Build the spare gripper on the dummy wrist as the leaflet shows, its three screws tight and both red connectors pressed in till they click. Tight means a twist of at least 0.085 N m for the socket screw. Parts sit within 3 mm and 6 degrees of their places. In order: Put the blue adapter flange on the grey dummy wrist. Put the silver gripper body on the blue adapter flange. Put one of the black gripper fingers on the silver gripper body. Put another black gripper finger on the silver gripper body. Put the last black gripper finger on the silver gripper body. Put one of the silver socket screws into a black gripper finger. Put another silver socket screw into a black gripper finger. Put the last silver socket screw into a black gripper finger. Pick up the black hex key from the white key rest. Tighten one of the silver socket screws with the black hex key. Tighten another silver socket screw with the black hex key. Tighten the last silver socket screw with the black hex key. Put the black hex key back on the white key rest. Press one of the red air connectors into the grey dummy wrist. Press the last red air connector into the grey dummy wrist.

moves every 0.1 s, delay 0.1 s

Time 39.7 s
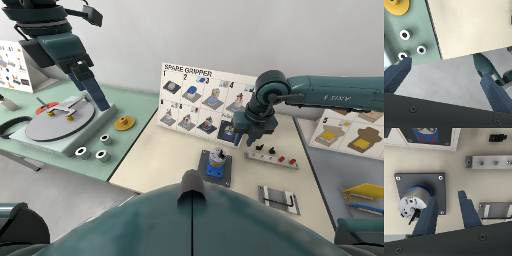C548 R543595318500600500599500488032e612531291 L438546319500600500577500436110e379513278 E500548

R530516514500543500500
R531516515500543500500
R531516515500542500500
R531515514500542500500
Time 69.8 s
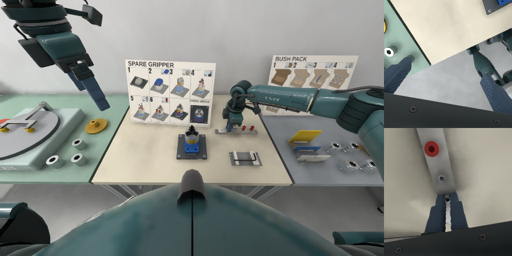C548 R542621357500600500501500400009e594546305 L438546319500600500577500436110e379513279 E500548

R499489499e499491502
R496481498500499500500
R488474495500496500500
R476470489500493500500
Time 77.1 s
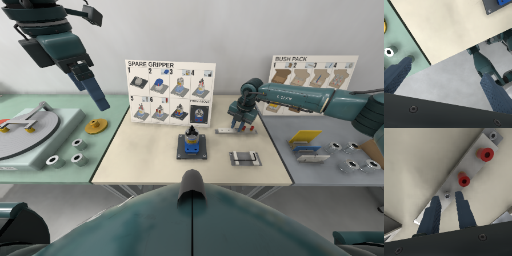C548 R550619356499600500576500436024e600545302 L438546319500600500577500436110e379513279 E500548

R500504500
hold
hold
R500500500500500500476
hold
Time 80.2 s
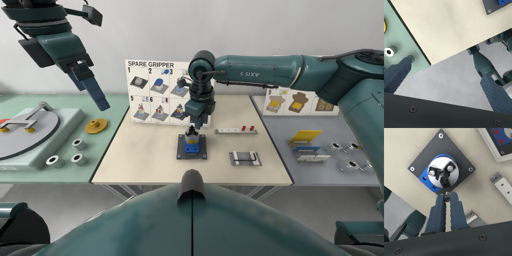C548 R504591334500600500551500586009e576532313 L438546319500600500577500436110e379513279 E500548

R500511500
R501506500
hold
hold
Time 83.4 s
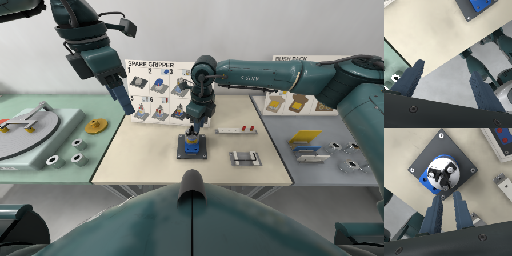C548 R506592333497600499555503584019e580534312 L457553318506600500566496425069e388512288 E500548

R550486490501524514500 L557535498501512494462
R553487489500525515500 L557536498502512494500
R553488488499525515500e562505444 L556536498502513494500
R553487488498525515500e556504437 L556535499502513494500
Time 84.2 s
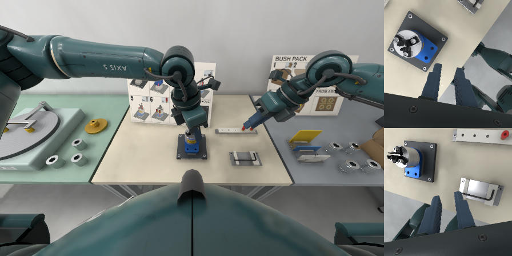C548 R548579325459590512588536531022e627536269 L505582317522598499534492406022e419523311 E500548

R554486489492522518500 L556535499504512494500e546521510
R553487489491521518500 L557535499504512494500e547522506
R551487489490519517500 L557535499504512494500
R542489491492515515500 L554534499504511494500
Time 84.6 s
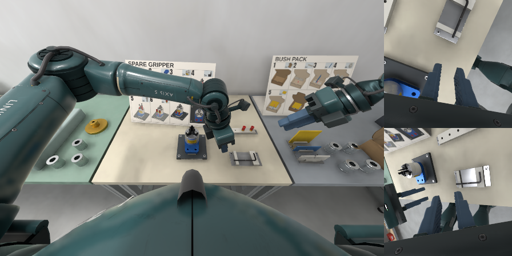C548 R570574320442579518580560497022e633538242 L528597317529596499517494402022e439532316 E500548

R529492494494510510500 L550533500504511494500
R516496497496505505500 L539528500504508495500
R506499499498502502500 L525520501503505497500
L512512501502502498500
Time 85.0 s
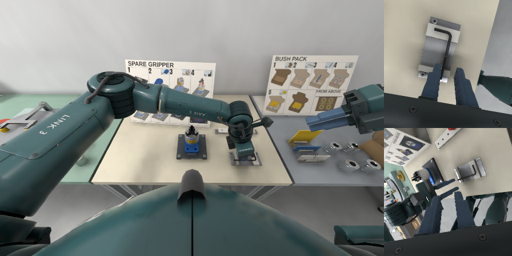C548 R583570317433571521568570479022e633538231 L548610316536593499502498400022e456543314 E500548

L504505501501501499500
R500500500
hold
hold
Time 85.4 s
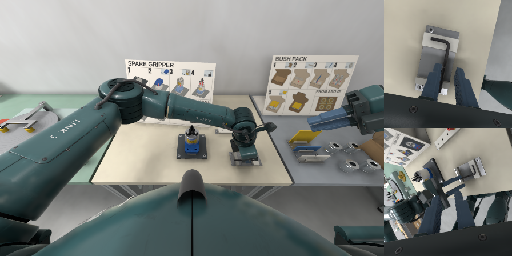C548 R584570317433571521567571478022e633538231 L552613316537593500500500400022e459545314 E500548

hold
hold
L500500501
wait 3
L499504501
L499509502500499500500
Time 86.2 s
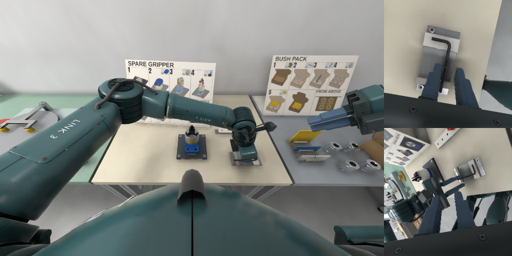C548 R584570317433571521567571478022e633538231 L552613316537593500500500400022e459545314 E500548

L499515502
L499518502
L499515501
L500510500
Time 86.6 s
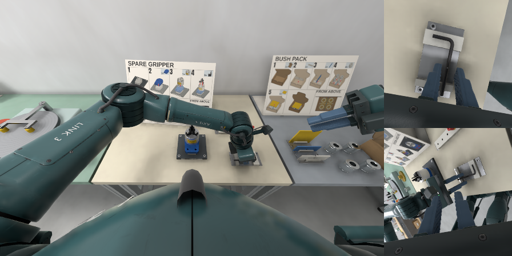C548 R584570317433571521567571478022e633538231 L551619317537593500501500400022e459548313 E500548

hold
L500501500
hold
hold
L500500500500500500478
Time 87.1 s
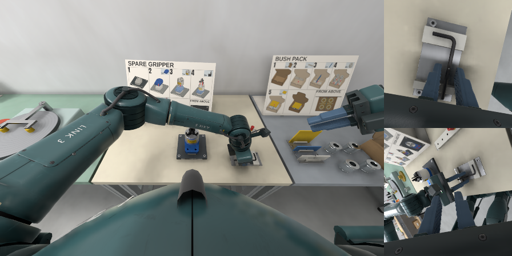C548 R584570317433571521567571478022e633538231 L551621317537593500501500400022e459550313 E500548

hold
hold
hold
hold
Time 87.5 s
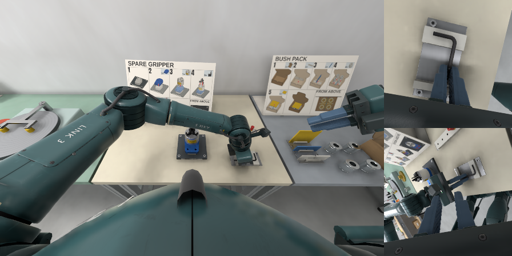C548 R584570317433571521567571478022e633538231 L551621317537593500501500400005e459550313 E500548

hold
L500497500
L500493500
L500486501500500499500
L499478502499501497500
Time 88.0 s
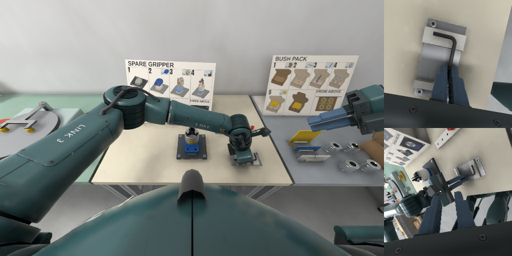C548 R584570317433571521567571478022e633538231 L551620317537593500501500400005e459549313 E500548

L498473504498503492500
L496473506497506486500
R495500501 L495473508496508480500
R487500502 L494474509496509477500
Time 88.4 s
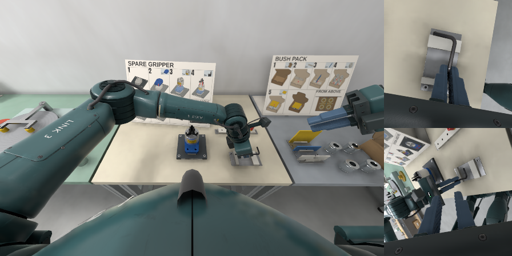C548 R584570317433571521567571478022e633538231 L550610319547588497496498400005e451547315 E500548

R473501505 L494474509495510475500
R459502508 L493473510495510474500
R452503510 L493473510496510475500
R453506509 L493473510496509476500
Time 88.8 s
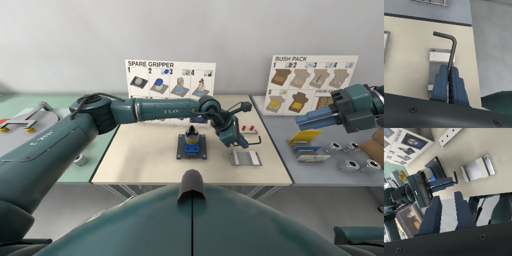C548 R573570319433571521567571478022e633538236 L547598323573566484482496402005e435558313 E500548

R461509508 L494477508497508480500
R472512506 L495483506498506485500
R482512505 L497490503499504491500
R490510503
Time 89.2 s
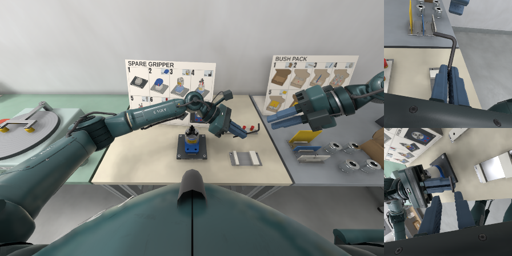C548 R557574322433571521568570478022e633538246 L544589327587542473471499404005e430570309 E500548

R495506502
L500500499500500500500
hold
R500500500 L500500500
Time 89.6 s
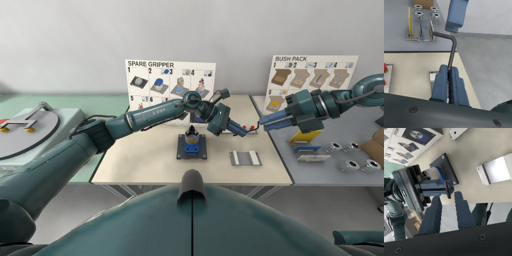C548 R554577323433571521567571478022e632539248 L544588327588539472469500405005e430571308 E500548

hold
R499501500
R497503499
R494507499499501500500
R490511500
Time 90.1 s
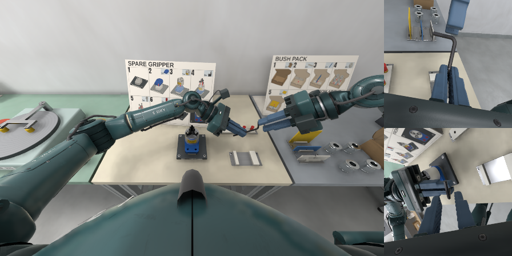C548 R553578323433571521567571478022e632539249 L544588327588539472469500405005e430571308 E500548

R488513502
R487513504
R489512503
R492509502
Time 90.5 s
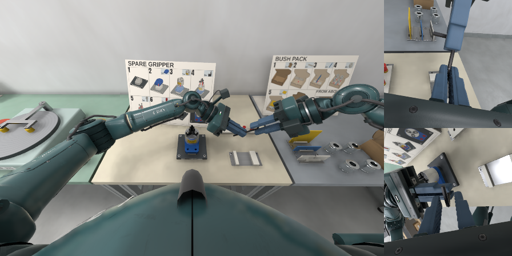C548 R548583324433571521567570477022e632540252 L544588327588539472469500405005e430571308 E500548

R495505501
R498502501
hold
hold
R500500500
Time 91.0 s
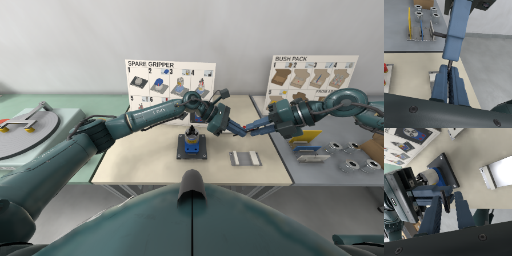C548 R546585324433571521567570477022e631541255 L544588327588539472469500405005e430571308 E500548

R500500500500500500478
hold
hold
hold
hold
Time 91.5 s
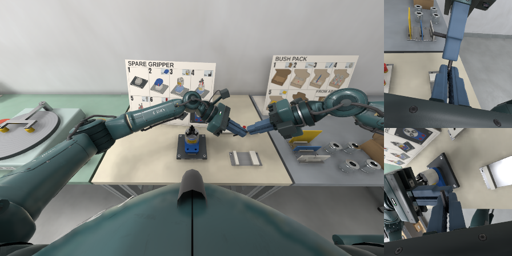C548 R546585324433571521567571477005e631541255 L544588327588539472469500405005e430571308 E500548

hold
L500500500500500500515
hold
hold
hold
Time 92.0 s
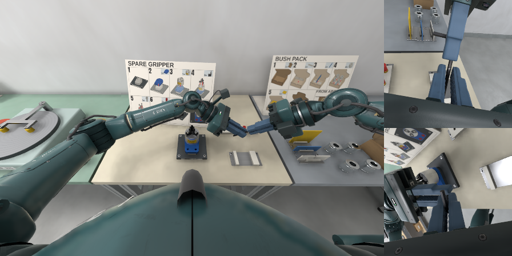C548 R546585324433571521567571477004e631541255 L544588327588539472469500405014e430571308 E500548

hold
hold
L496498501
L489495504
R500499500 L477491506500499500500
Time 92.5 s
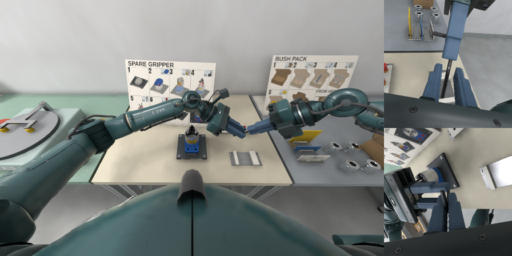C548 R546585324433571521567571477004e631541255 L543588327588539472469500405020e429571308 E500548

R499496500 L463487506500498500500
R495493501501498497500 L452486502499497500500
R488491503503494493500e496495520 L446487496499495500500
R477491505505489487500e490493536 L444489490500494500500
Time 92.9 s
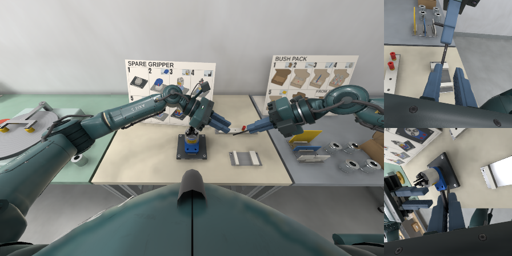C548 R545583325434573521570569479004e631540256 L526582329589539475473500404020e417569306 E500548

R467492508507483481500e480492554 L443490488500493500500
R460494509508479477500e470488566 L443490487499492499500
R458494511507477477500e460482568 L443491487499492499500
R458493510506476477500 L443491486500493500500
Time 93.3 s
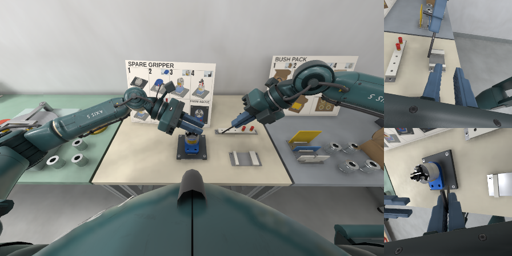C548 R531581328452587514588547506004e623537276 L502579323591539485484500401020e393566293 E500548

R458493509504475477500 L443491486500493500500
R458492509502474478500 L444490487499493500500
R458494510500473479500 L446491487499493499500
R461496509499474481500 L455492490500494499500
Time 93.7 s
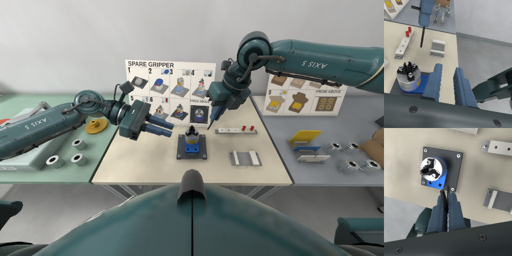C548 R514577332479598505589517542004e600528301 L479574317592539496495500400020e375559273 E500548

R467500507499478484500 L468495493500496500500
R477503505499485489500 L483497496
R488505503499492494500 L493499499
R496504501500497498500 L499500500
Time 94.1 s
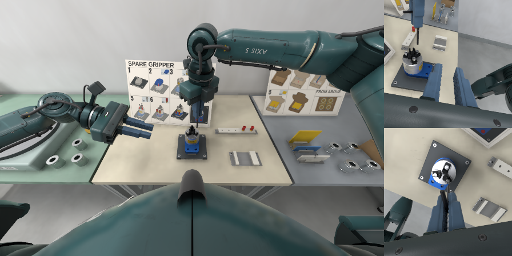C548 R502577335499600500576501565004e576523312 L467572314592539500500500400020e367552259 E500548

R499502500500499500500
hold
hold
hold
R500503500
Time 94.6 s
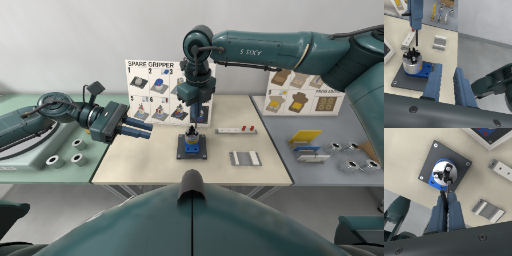C548 R501578335500600500575500566004e573524313 L467572314592539500500500400020e367552259 E500548

R500506501499499499500
R500510501499498499500
R500511501
R500510500500501500500
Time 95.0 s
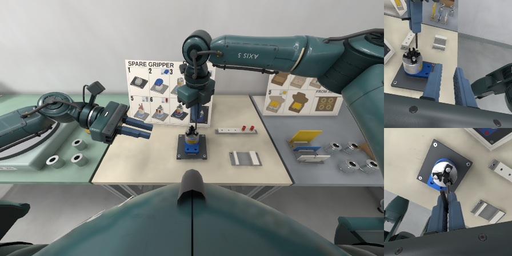C548 R501581335501600499574500567004e573525313 L467572314592539500500500400020e367552259 E500548

R501507500500504500500
R500505500500504500500
R500503500500503500500
R500502500500502500500
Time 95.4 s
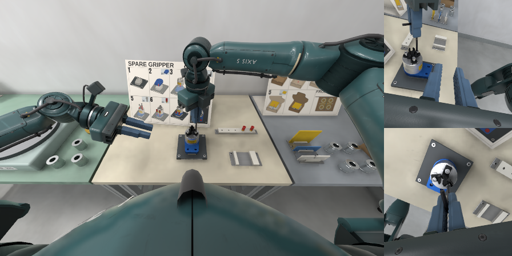C548 R501584335501600499577500564004e573526313 L467572314592539500500500400020e367552259 E500548

hold
hold
R500501501500525500500e500495499
R501501501499549500500
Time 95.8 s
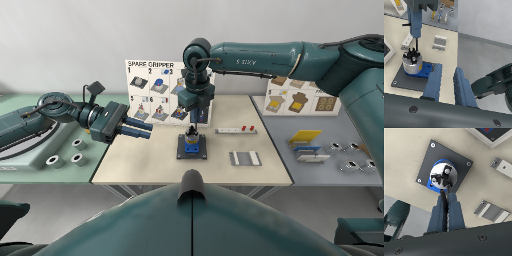C548 R501584335501600499579500561004e573527313 L467572314592539500500500400020e367552259 E500548

R501500501500560500500
R501500500500561500500
R501500500500561500500e502492498
R501500500500562500500
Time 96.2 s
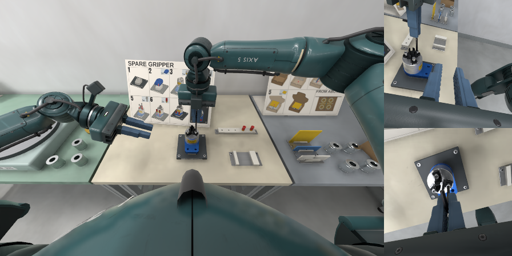C548 R502584335500600499598500480004e573524313 L467572314592539500500500400020e367552259 E500548

R501500499500562500500
R501500499500562500500
R500500499500561500500e500491498
R500500499500561500500
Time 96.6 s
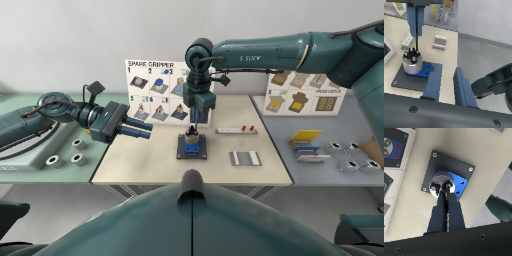C548 R502584335500600499546499411004e574521312 L467572314592539500500500400020e367552259 E500548

R500500499500561500500
R499500499500561500500e498489497
R499500499500561500500
R499500499500561500500
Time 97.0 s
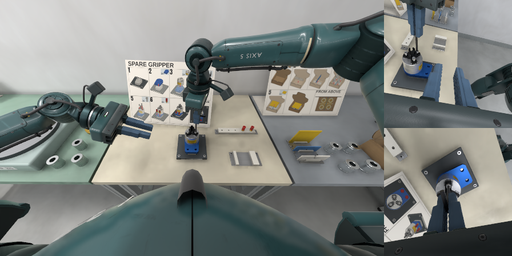C548 R502584335500600500461500408004e573517311 L467572314592539500500500400020e367552259 E500548

R499500499500562500500
R498500500500562500500
R498500500500561500500e493487497
R498500500500561500500
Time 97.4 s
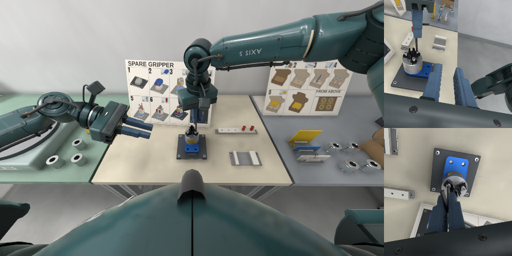C548 R502584334501600500404501472004e571513310 L467572314592539500500500400020e367552259 E500548

R498500500501561500500
R498500501500561500500
R498500501500561500500
R499500501500561500500
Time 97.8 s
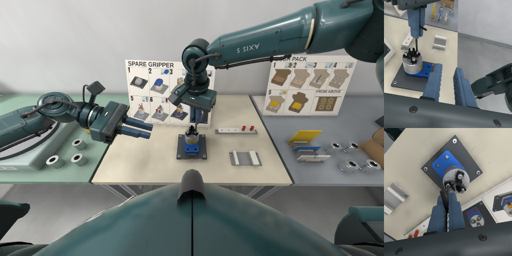C548 R501584334501600499418501557004e568508309 L467572314592539500500500400020e367552259 E500548

R499500501500561500500e491485494
R499500501500557500500
R499500501500537500500
hold
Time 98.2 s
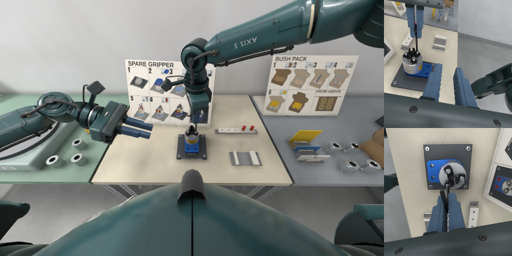C548 R501584335502600499485501599004e565502307 L467572314592539500500500400020e367552259 E500548

hold
hold
R500499500500497501500
R500497499500495501500
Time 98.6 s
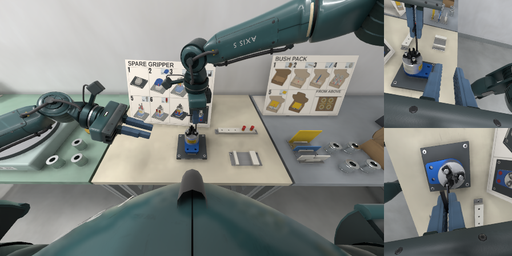C548 R501584335502600499490501600004e564502306 L467572314592539500500500400020e367552259 E500548

R500496499501494500500
R500496499501491500500
R500498499500472500500
R501499499499452500500
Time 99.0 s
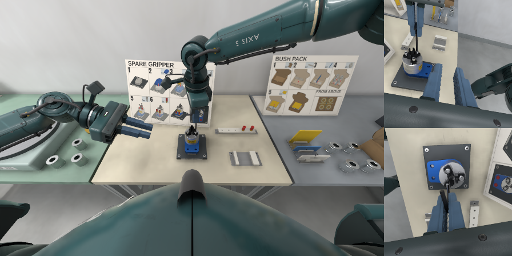C548 R501583335501600500477500597004e565501306 L467572314592539500500500400020e367552259 E500548

R501500500500442500500
R501500500501440500500
R501501499501440500500
R502500499500439500500
